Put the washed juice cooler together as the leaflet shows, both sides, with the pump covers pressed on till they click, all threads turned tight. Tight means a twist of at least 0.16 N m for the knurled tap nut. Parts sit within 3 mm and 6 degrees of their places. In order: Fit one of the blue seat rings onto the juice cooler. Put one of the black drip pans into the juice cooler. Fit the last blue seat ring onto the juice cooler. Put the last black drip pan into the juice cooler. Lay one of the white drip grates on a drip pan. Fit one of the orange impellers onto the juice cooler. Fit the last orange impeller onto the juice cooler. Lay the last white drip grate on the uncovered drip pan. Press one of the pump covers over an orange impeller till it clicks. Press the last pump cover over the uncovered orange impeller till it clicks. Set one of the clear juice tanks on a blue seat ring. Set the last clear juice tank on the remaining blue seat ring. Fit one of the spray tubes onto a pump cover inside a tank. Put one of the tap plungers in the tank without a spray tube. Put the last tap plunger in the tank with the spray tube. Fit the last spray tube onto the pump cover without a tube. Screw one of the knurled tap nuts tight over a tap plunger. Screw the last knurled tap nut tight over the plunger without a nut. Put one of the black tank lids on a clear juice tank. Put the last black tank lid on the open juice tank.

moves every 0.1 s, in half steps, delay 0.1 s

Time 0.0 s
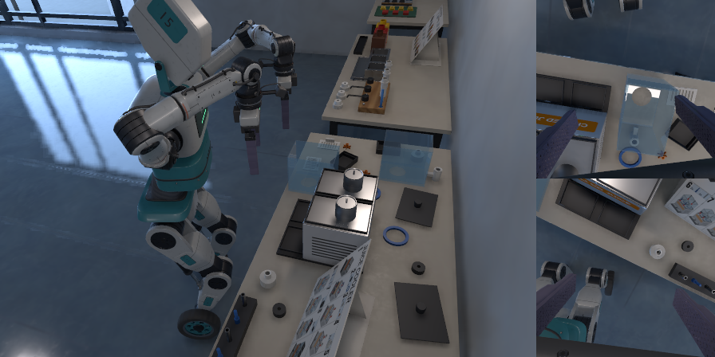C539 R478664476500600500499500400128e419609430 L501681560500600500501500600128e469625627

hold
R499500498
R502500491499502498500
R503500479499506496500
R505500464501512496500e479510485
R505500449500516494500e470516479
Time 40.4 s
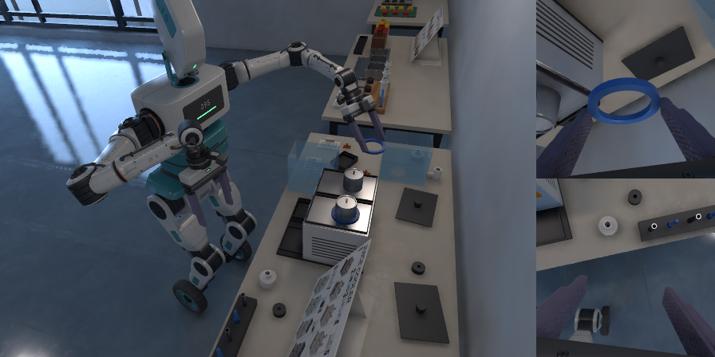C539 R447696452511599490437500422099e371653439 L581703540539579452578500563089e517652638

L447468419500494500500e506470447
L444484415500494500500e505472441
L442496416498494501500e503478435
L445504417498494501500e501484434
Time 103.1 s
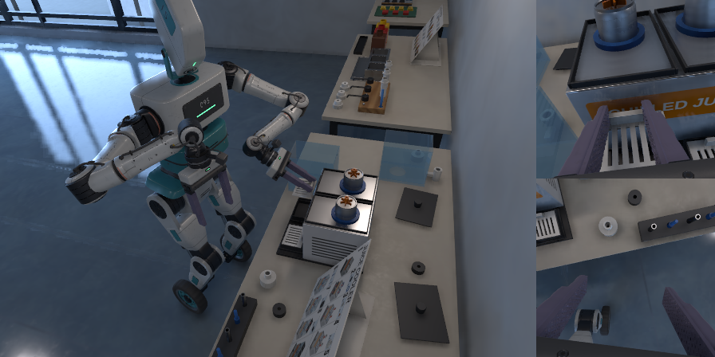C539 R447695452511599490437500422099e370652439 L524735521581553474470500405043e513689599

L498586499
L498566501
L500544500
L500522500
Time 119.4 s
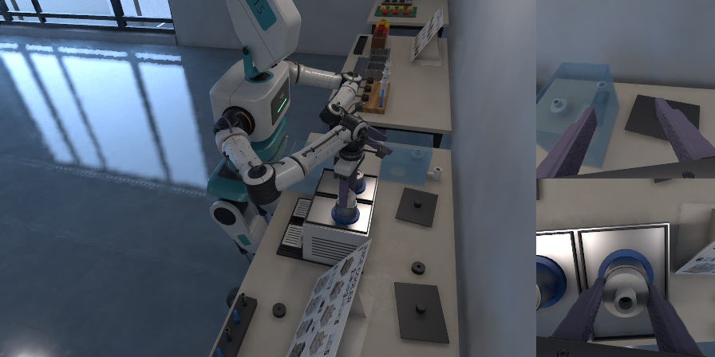C539 R547708474500600500449500414063e484654435 L597711551583556499499500400082e570680621

R501442502e503470505 L513504557497472521500e508454521
R498434501 L513504559495470522500e505462526
R498442501 L511504557495470522500e501474529
R500458500 L511504555495470522500e501472527
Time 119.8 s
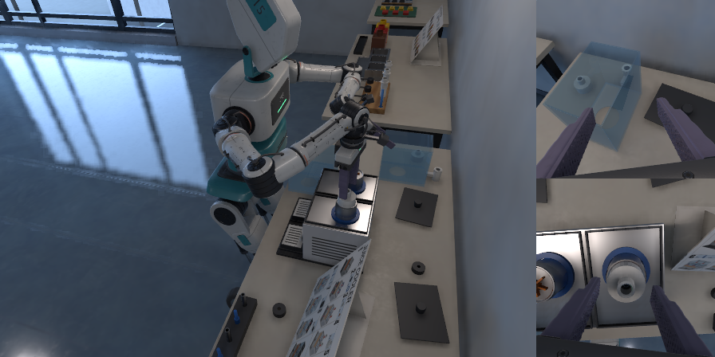C539 R547696474501600500449501414066e485649436 L600712563572568514520499402082e571671625

R500480500e501486504 L512504555493470520500e500464531
R500494500 L512504555491470521500e497464536
L512504553491470521500e497460536
Re500502500 L514506552491470519500e493458535
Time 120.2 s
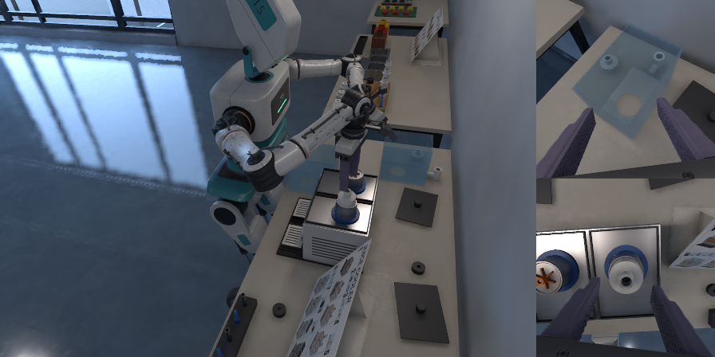C539 R547690474500600500449500414066e485645437 L603713575555580525542499409082e571664633

L519502549488470518500e491462537
L521502546486470518500e490466534
L522504544486470518500e491482529
L527502540486470516500e491498529
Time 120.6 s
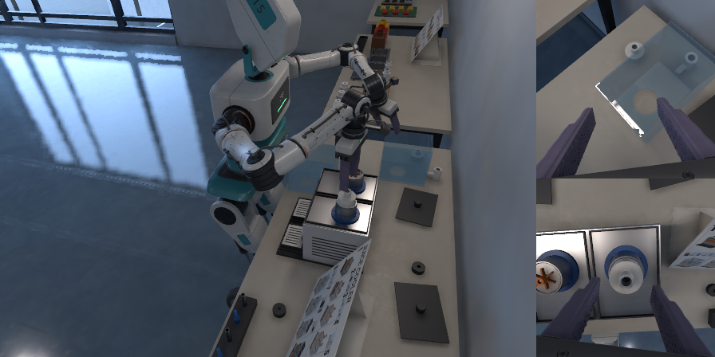C539 R547690475500600500449500414066e485645437 L607714586536589529562500422082e569656641

L531502537483470515500
L532502535483470515500
L535502530483470513500
L538502527482470511500
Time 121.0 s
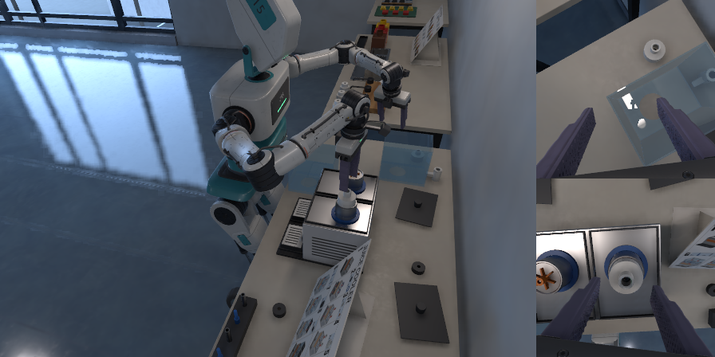C539 R547690475500600500449500414066e485645437 L613714595518595524579500439082e568656646

L542502524482470509500
L543502522482470509500
L544500517481472507500
L547500514481472505500
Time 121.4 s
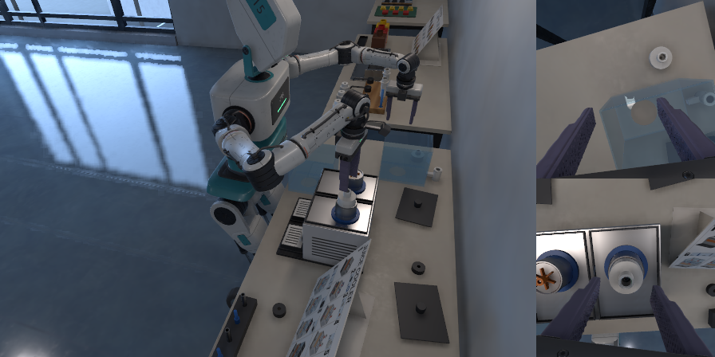C539 R547690474500600500449500414066e485645437 L622715600505599512591500459082e568658646

L549502514479470506500
L549502512479470506500
L551502511480470501500
L551502511480470501500
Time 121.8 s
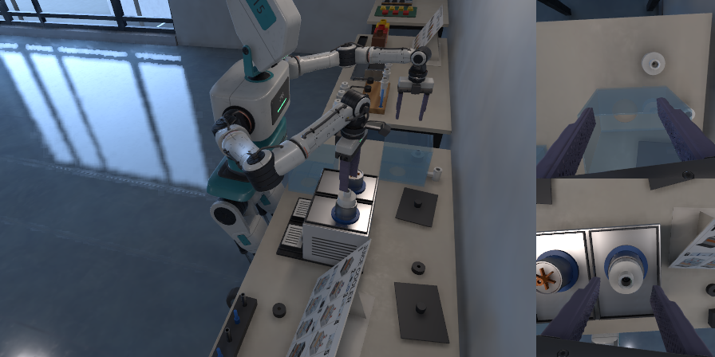C539 R547690474500600500449500414066e485645437 L633715603499600497598501481082e569659642

L553504513479470499500
L553510511479470497500
L548518510479470497500
L541528508479470497500
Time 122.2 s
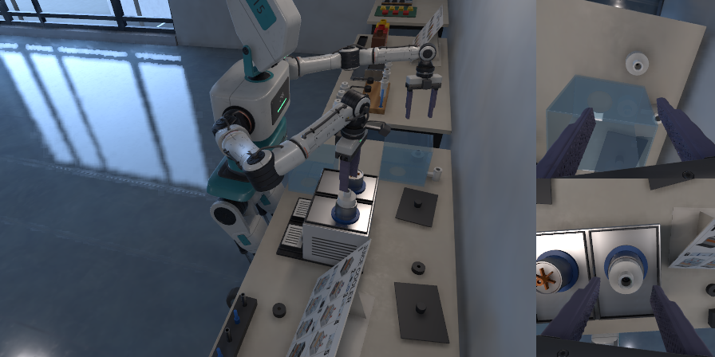C539 R547690474500600500449500414066e485645437 L644716606501598480600500504082e571659635

L527542501480470495500
L514550498480470493500
L506550498480468493500
L505550497479468491500
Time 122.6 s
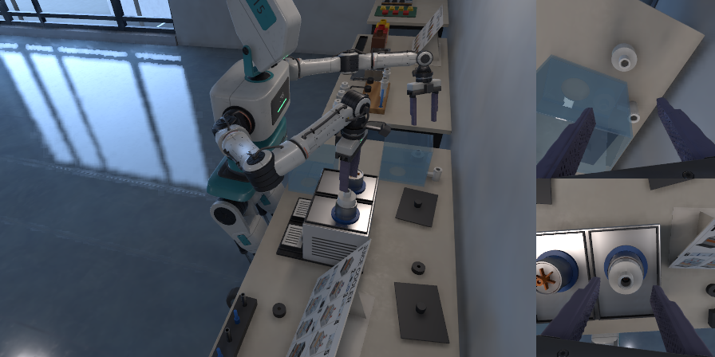C539 R547690474500600500449500414066e485645437 L650725606510593465596500527082e569666640

L505550495479470491500
L505550497479470491500
L506550498480470489500
L506550498480472487500e462532552
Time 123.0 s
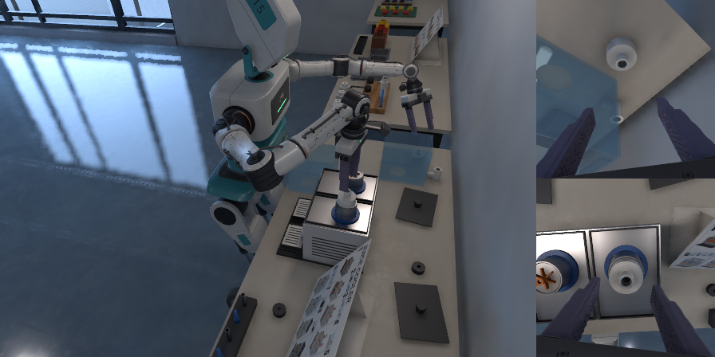C539 R547690474500600500449500414066e485645437 L651736605525586456587500549082e562677655

L506548498482472486500
L506546500484474488500
L504542501489482490500
L502536499495490495500
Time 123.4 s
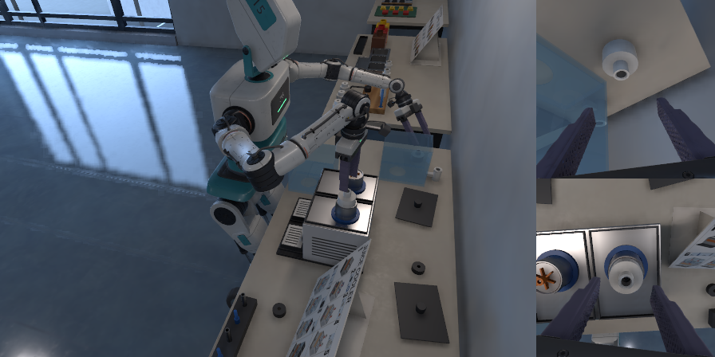C539 R547690474500600500449500414066e485645437 L653747605543577452574500567082e555683665

L500520500
hold
hold
hold
hold
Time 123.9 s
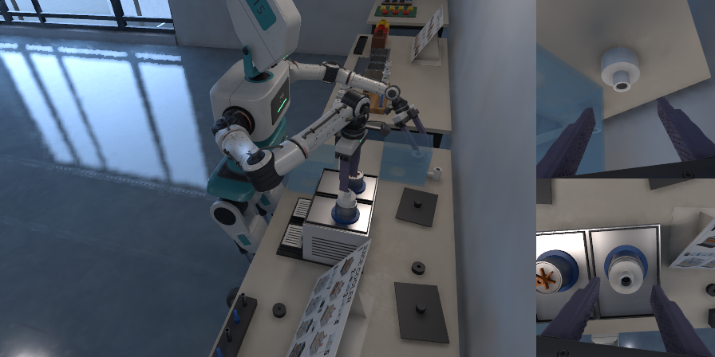C539 R547690474500600500449500414066e485645437 L653752605547574452571500570082e553686665

L500516500
L500534500
L498552501
L498562501
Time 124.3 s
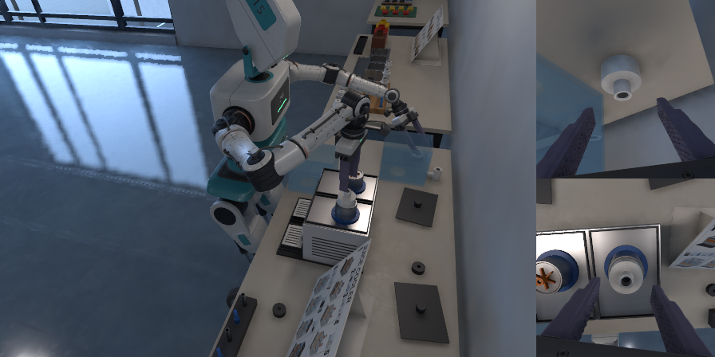C539 R547690474500600500449500414066e485645437 L653757605547575452571500570082e553687664

L500556500
L500540500
L500520500
hold
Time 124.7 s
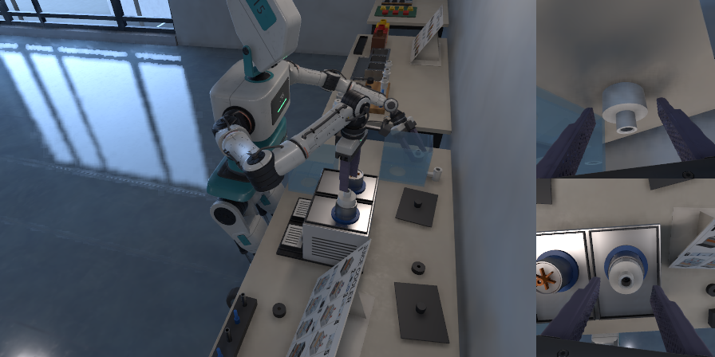C539 R547690474500600500449500414066e485645437 L653768605547575452571500570082e553693660

L500500500
L500500500500500500460
L500500500500500500460
L500500500500500500460
hold
L500500500500500500460
